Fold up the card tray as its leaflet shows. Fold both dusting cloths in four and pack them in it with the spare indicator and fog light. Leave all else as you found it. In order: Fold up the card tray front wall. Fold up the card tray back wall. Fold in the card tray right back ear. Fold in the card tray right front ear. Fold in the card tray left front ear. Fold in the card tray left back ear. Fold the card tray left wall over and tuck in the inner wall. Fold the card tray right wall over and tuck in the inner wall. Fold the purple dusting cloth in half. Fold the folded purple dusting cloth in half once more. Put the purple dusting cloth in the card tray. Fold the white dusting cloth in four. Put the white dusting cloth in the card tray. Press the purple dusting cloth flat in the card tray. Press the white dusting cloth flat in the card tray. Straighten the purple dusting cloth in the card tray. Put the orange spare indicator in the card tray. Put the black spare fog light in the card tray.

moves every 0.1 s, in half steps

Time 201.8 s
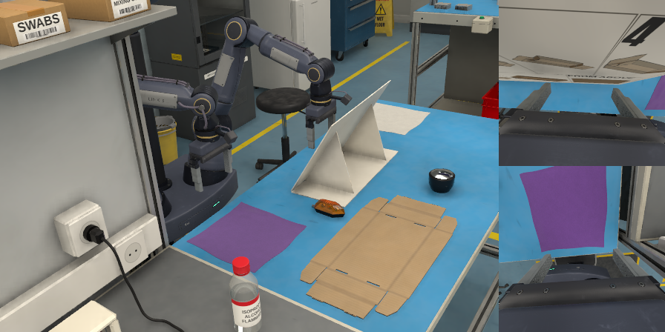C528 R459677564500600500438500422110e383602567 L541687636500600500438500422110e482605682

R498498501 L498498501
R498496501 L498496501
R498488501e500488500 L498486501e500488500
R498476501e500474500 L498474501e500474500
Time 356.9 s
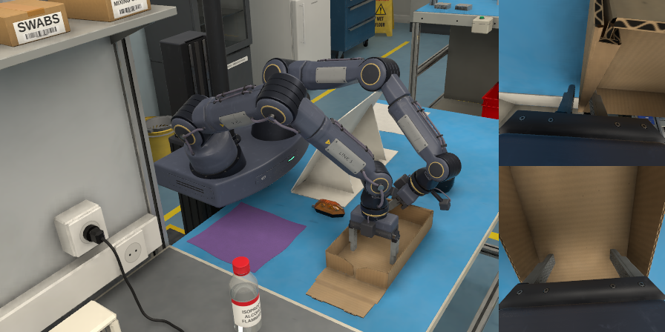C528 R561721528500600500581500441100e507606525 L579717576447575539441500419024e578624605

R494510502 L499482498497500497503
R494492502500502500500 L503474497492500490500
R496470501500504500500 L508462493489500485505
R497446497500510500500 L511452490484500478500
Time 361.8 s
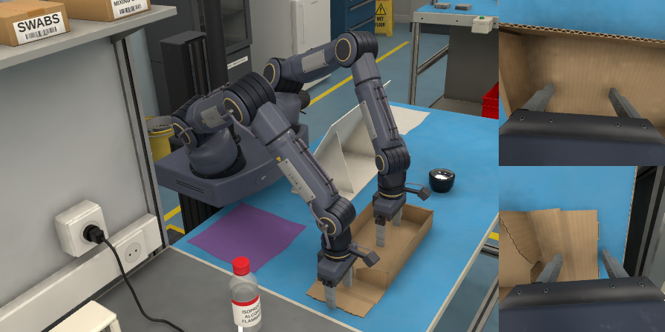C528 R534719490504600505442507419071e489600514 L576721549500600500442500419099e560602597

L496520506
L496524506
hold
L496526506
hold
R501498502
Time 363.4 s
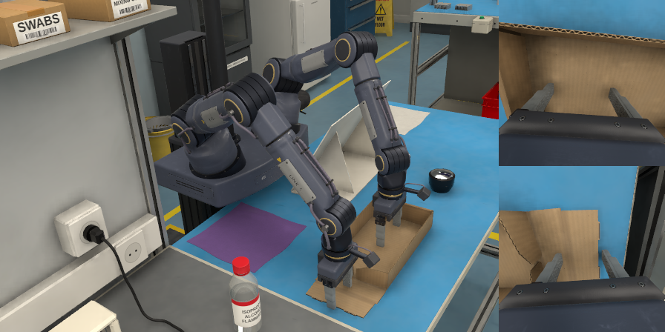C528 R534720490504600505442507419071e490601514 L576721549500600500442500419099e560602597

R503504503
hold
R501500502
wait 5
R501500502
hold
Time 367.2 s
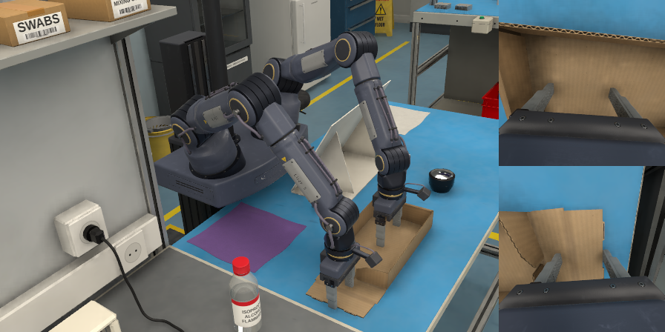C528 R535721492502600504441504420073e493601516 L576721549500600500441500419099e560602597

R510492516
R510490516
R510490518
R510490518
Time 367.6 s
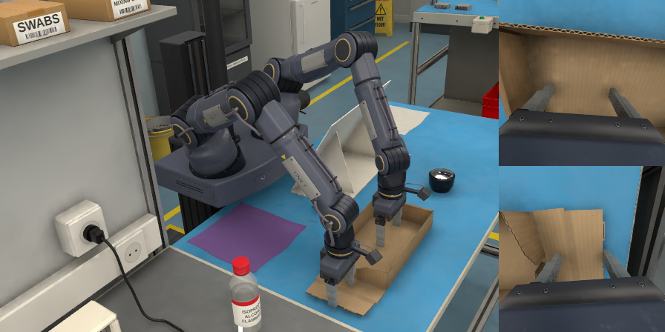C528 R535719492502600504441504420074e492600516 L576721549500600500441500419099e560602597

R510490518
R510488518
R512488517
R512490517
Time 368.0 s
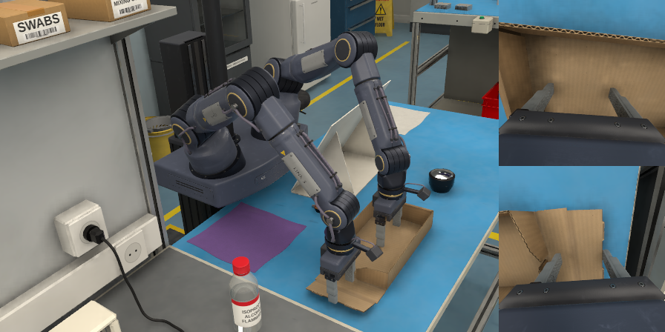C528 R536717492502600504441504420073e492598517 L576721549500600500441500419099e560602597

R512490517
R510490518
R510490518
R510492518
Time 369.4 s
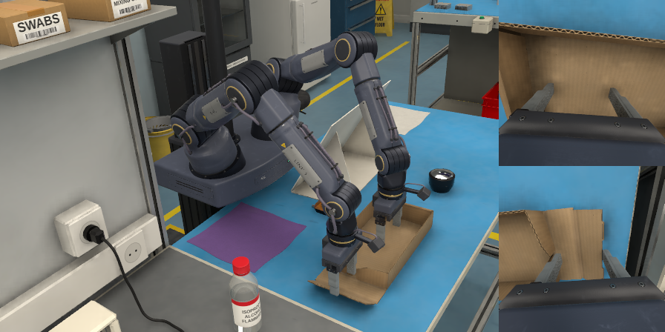C528 R537713494502600504441504420073e492595519 L576721549500600500441500419099e560602597

R513492521
R513492521
R513494521
R513496521
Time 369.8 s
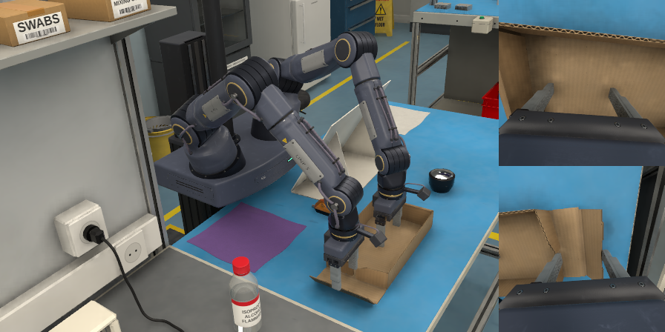C528 R538710496502600504441504420072e492594520 L576721549500600500441500419099e560602597

R513496519
R510496518
R510498518
R510498516
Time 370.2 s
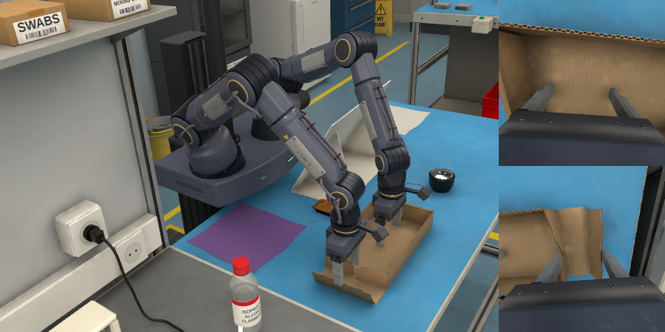C528 R540709498502600504441505420072e492592521 L576721549500600500441500419099e560603597

R509498514
R506500513
R506502511
hold
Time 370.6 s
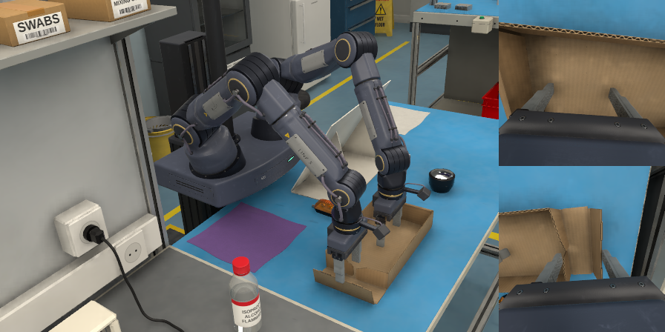C528 R541708499503600504441505420072e492592522 L576721549500600500441500419099e560603597

hold
hold
R502498506
R501492504502498499495
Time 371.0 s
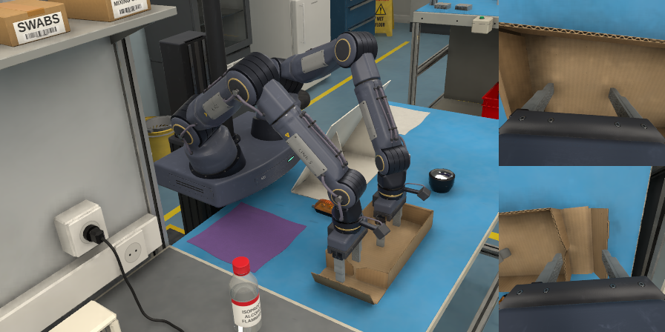C528 R541708499503600505441505420071e492592522 L576721549500600500441500419099e560603597

R495484498
R489478485501500497485
R480484473503500497500
R473498465505500496475
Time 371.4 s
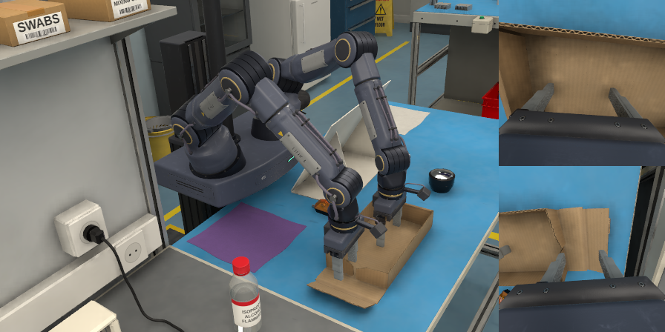C528 R538705495504600506441508419053e489591520 L576721549500600500441500419099e560602597

R470504462505500496500
R470504462504500494488
R472508461504500494500
R472512461505500496488
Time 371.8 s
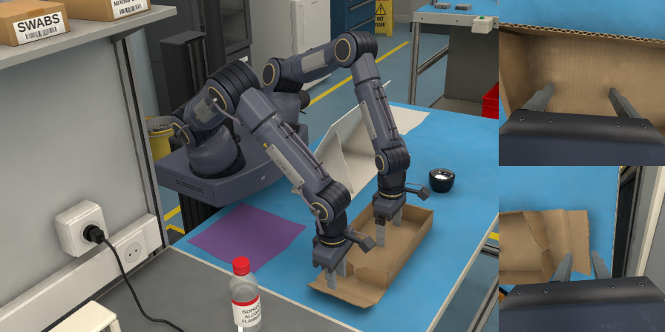C528 R532707487508599510442513420027e482593515 L576721549500600500441500419099e560602597

R473516465505498496500
R474520469505500496496
R483532476503500497500
R492542490504500499500
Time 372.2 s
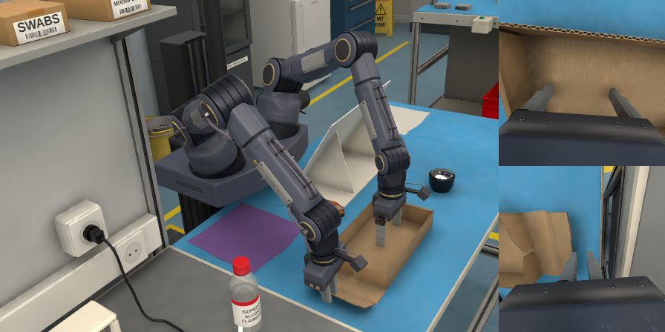C528 R527712481510599514443517420018e478599510 L576721549500600500441500419099e560602597

R497542499
R501536502
R503526503499500498500
R501516504
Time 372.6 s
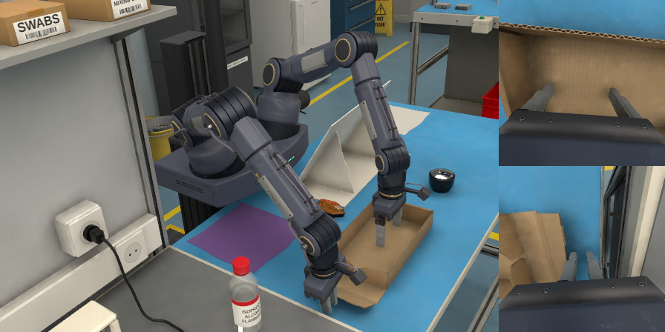C528 R527719481511598515442518420018e479605507 L576721549500600500441500419099e560602597

hold
R501502502
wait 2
R501498504
R504496507
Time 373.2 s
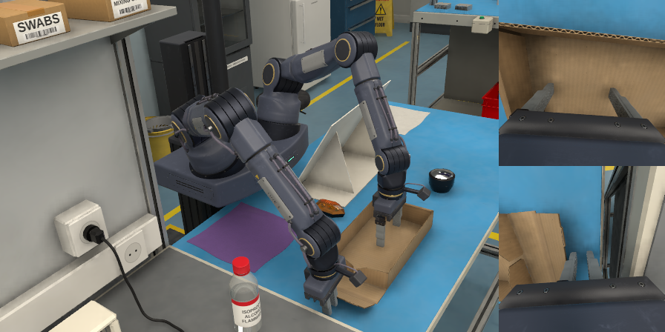C528 R527720481511598515443518420018e480605507 L576721549500600500441500419099e560602597

R508492512502500499500
R510486516504500499503
R510480516505500496500
R510474516507500496506
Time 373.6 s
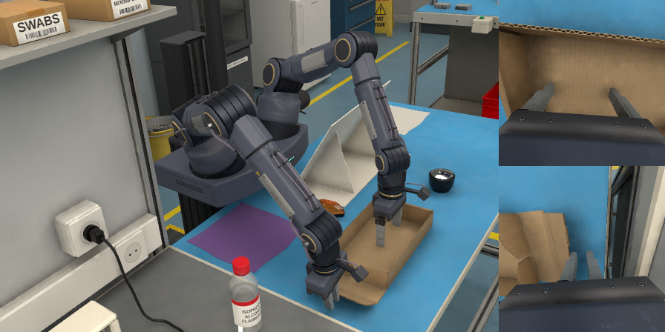C528 R529718483511598516443520421017e479604507 L576721549500600500441500419099e560602597

R510472516507500496500
R509472514505500496508
R510474516505500496500
R510474518503500497505
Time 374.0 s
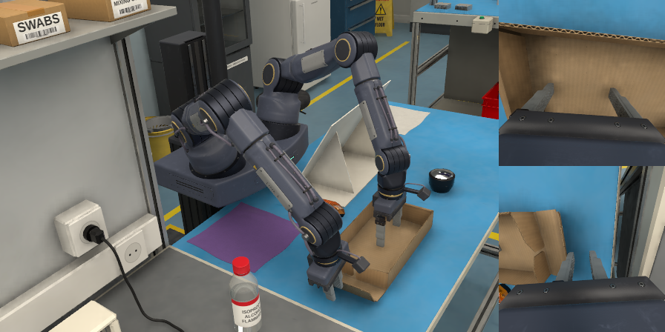C528 R531712486515597521443526422027e477601508 L576721549500600500441500419099e560602597

R510474518
R512474517502498499504
R513474519
R513476519500500500504
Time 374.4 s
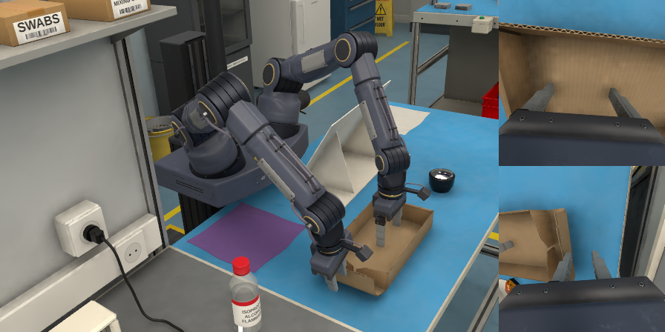C528 R533707489515596522444527422035e477597510 L576721549500600500441500419099e560602597

R513480521
R516482522500500500505
R517482524
R517484524
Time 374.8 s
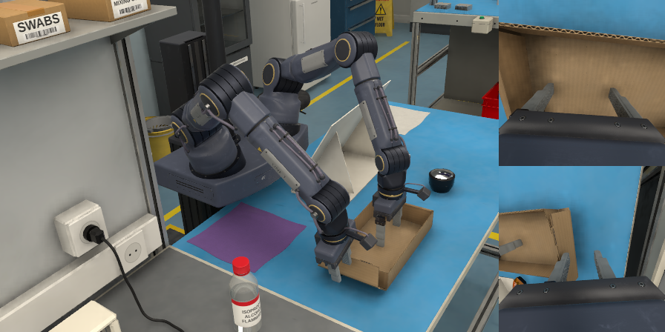C528 R536703494515596522444527422044e478594512 L576721549500600500441500419099e560602597

R517488526
R517492526
R518494528
R517496526500500500503
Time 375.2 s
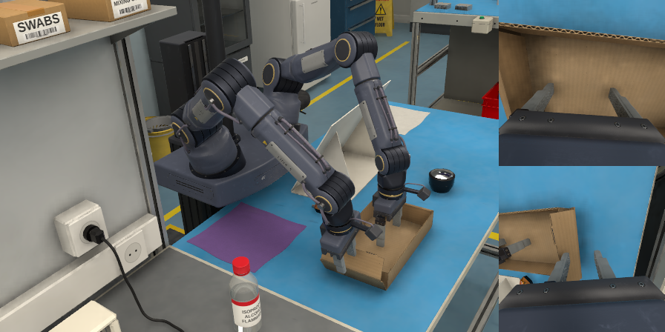C528 R540701499515596522444527422044e480592515 L576721549500600500441500419099e560602597

R518498528
R518502528
R517504526
R517506526
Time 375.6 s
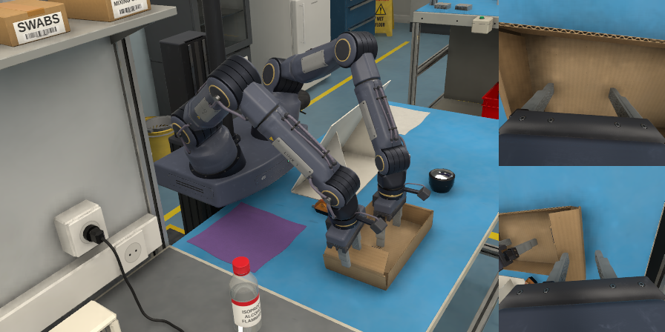C528 R544701504516596522444527422047e483591516 L576721549500600500441500419099e560602597

R517510524
R516516522
R513522519
R510526516
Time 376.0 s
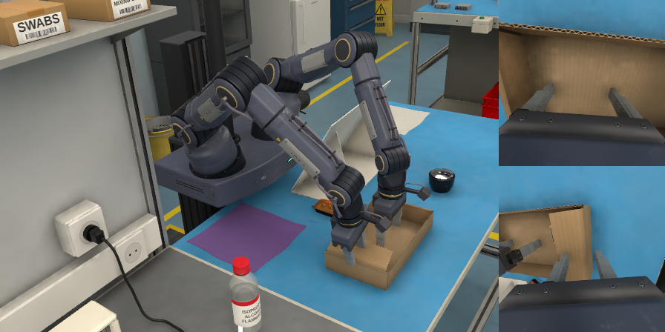C528 R547704508516596522444527422047e486593517 L576721549500600500441500419099e560602597

R506524511
R505522509
R502518506
R501512504
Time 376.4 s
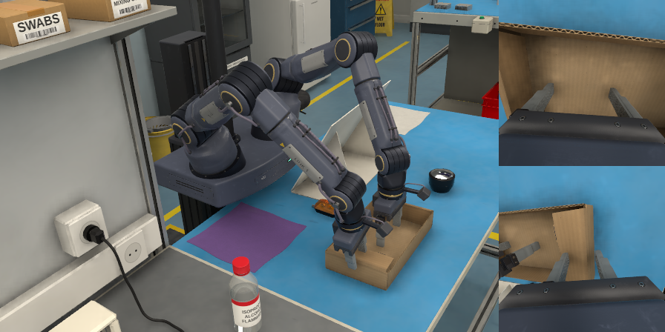C528 R548708510516596522444527422047e488595517 L576721549500600500441500419099e560602597

R501506502
hold
R501502502
hold
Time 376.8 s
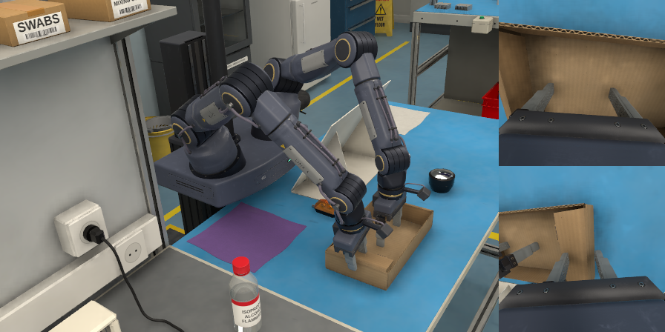C528 R548709510516596522444527422047e489596516 L576721549500600500441500419099e560602597

hold
hold
R501504502498500501496
R501506502495500504500
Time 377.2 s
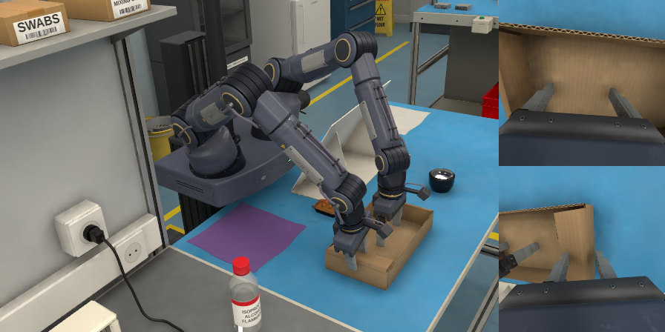C528 R548709510516596522444527422047e489596517 L576721549500600500441500419099e560602597

R501510504493500504493
R501510504491500505500
R501512502490500508500
R501512502490500508497
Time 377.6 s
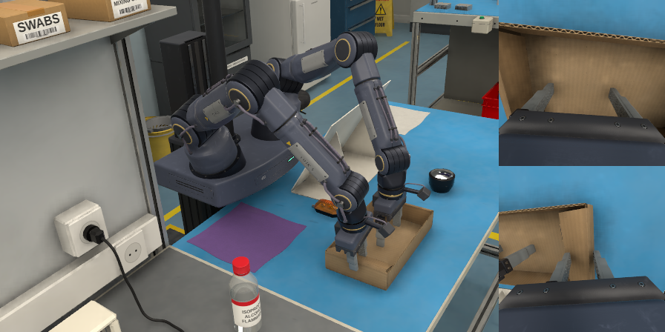C528 R549711510512598516443520421040e493596520 L576721549500600500441500419099e560602597

R499510503490500508495
R499512503492500507500
R501512504492498507497
R501512502492500507500
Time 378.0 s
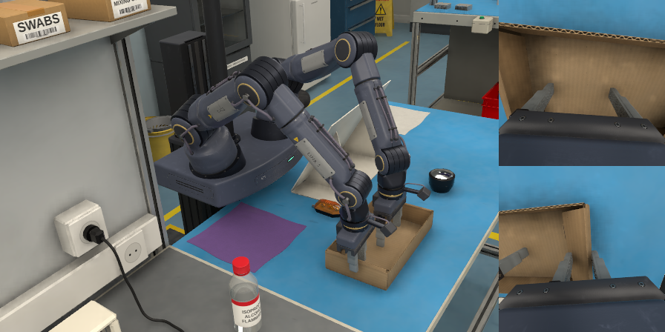C528 R548713510507599509442511419034e497595523 L576721549500600500441500419099e560602597

R501512504491500505494
R501512502493498504500
R501510504493498504495
R501510504495500504500
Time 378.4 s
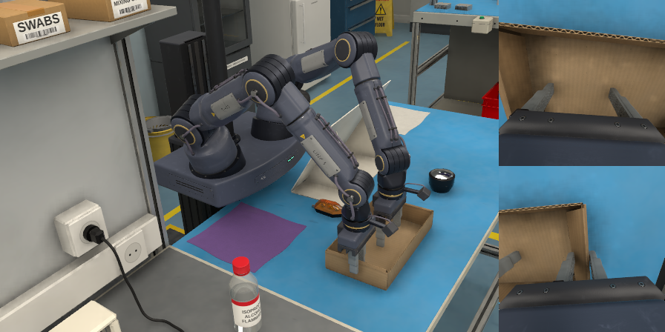C528 R548715509502600503442504419026e501595527 L576721549500600500441500419099e560603597

R501508504497500503495
R499508504
R501508504500498500495
R499508504
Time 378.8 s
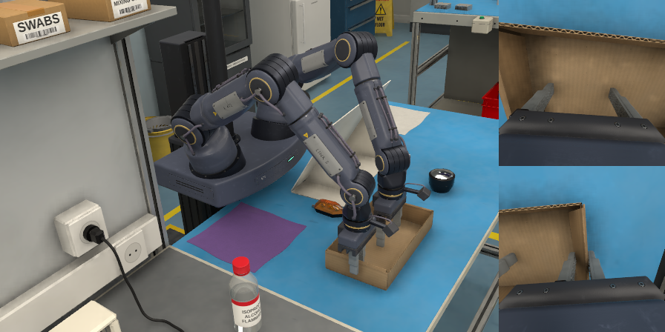C528 R547716509501600500441501419021e503595528 L576721549500600500441500419099e560603597

R499508503
R499510503
R499510503500500500496
hold
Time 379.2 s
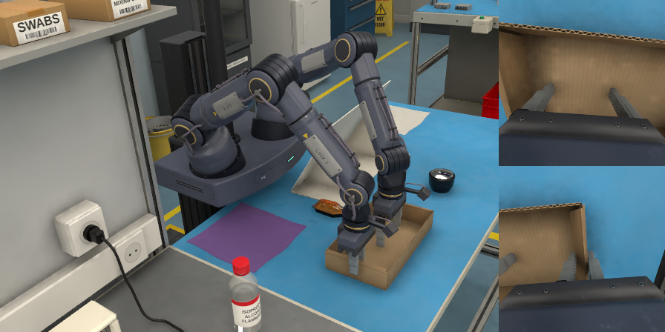C528 R547716509501600500442501419020e503595528 L576721549500600500441500419099e560603597

hold
hold
hold
hold
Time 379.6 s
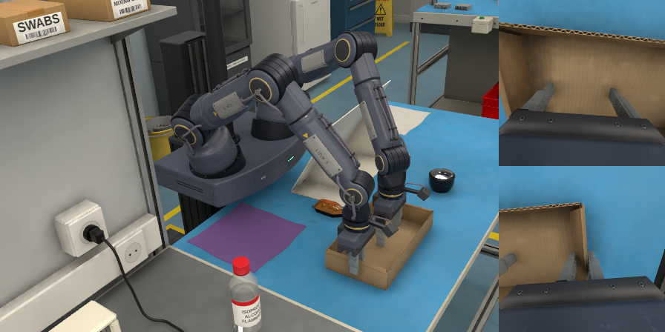C528 R547716509501600500441501419020e503595528 L576721549500600500441500419099e560603597

hold
R499508504503500501496
R499508504503500501508
R499506504501500502510
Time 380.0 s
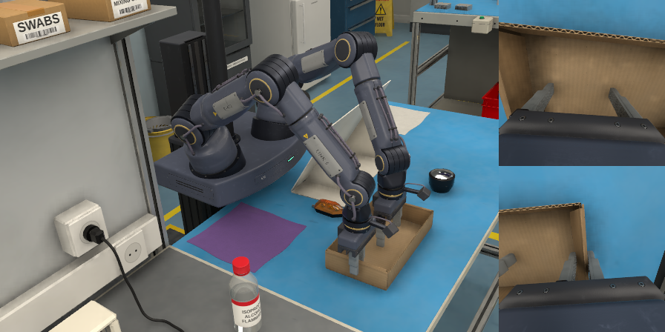C528 R547716508501600501441501419020e503596528 L576721549500600500441500419099e560603597

R499506504501500502500
R496506508504498505500
R491504511510498511500
R484500510515500518500
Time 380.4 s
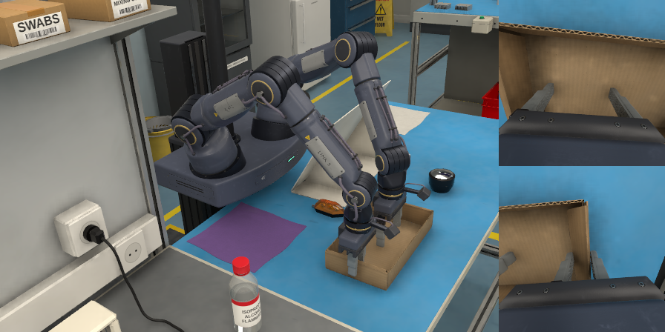C528 R547717510496600504442501419030e504597528 L576721549500600500441500419099e560603597

R482498508516500522490
R482500510517500524500
R482500510517500524500
R483498512517500524500
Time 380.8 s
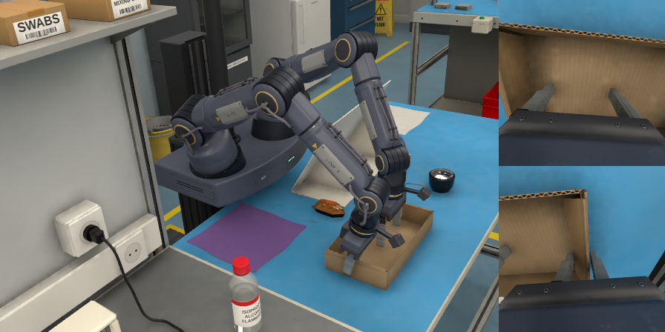C528 R544716512483597514442501419030e506603526 L576721549500600500441500419099e560602597

R482498510517500524500
R481498513517500524500
R478498516517500524500
R478500516517500524500
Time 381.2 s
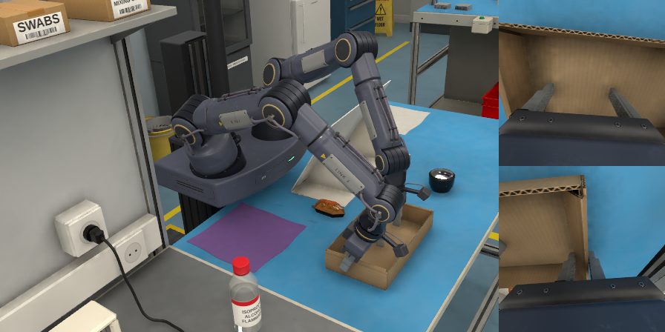C528 R541715513466590526441501419022e509610525 L576721549500600500441500419099e560602597

R478500516517500524500
R478500516517500524500
R479500513517498524500
R481500513515498520500
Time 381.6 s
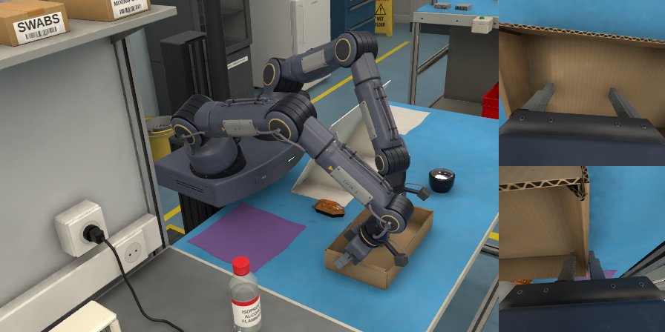C528 R538715516452580536442501419022e512619525 L576721549500600500441500419099e560602597

R486500509510500516500
R488502508506500511500
R491502505504500505500
hold
